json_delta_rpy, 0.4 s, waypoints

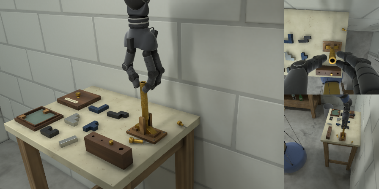R 861 -49 186, 0 1 -100, -11 -99 -1, 27, tips 0 -25 176, 15 24 178, -15 24 178. Camera 188 -532 509, 74 54 -40, 56 -83 -7

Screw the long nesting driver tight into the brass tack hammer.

{"arm": {"position": {"x": -2.7, "y": -0.7, "z": 0.1}, "rotation": {"roll": -0.2, "pitch": -0.4, "yaw": 48.2}, "thumb": {"thumb_x": 0.0, "thumb_y": -0.1, "thumb_z": 0.0}, "index": {"index_x": 0.0, "index_y": 0.4, "index_z": -0.4}, "middle": {"middle_x": 0.0, "middle_y": 0.1, "middle_z": -0.1}}}
